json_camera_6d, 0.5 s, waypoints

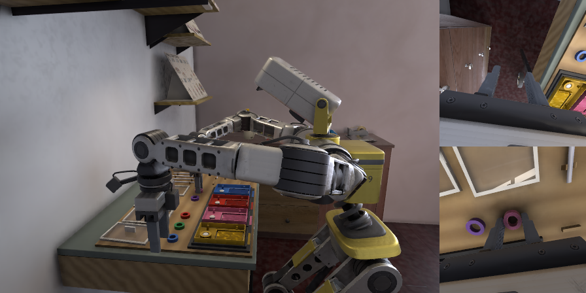R -87 176 1189, 2 97 24, 14 -24 96, 32. L -130 202 620, 3 97 24, 15 -24 96, 46. Base. Camera 479, -2 -97 -24
{"right": {"position": [-0.087, 0.176, 1.189], "rotation": [-0.989, -0.013, 0.146, 0.145, -0.239, 0.960], "gripper": 0.032}, "left": {"position": [-0.130, 0.202, 0.620], "rotation": [-0.989, -0.010, 0.150, 0.148, -0.239, 0.960], "gripper": 0.046}, "base": [0.000, 0.000, 0.000]}

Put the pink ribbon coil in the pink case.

{"right": {"position": [-0.072, 0.139, 1.113], "rotation": [-0.989, -0.014, 0.146, 0.145, -0.239, 0.960], "gripper": 0.032}, "left": {"position": [-0.130, 0.202, 0.620], "rotation": [-0.989, -0.010, 0.150, 0.148, -0.239, 0.960], "gripper": 0.046}, "base": [0.000, 0.000, 0.000]}
